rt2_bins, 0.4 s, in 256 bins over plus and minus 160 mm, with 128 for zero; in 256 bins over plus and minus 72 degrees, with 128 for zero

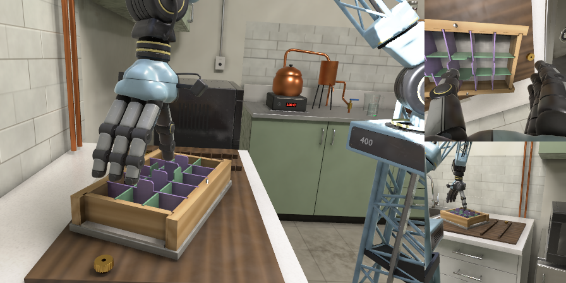R 737 -75 145, 8 8 -99, 69 71 12, 152, tips 0 -91 177, 30 91 178, 0 90 178, -30 91 178. Camera 865 461 331, -42 -87 -26, -90 42 6

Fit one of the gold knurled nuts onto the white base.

0 129 129 157 128 128 129 24 128 139 129 128 118 128 128 118 128 128 118 128
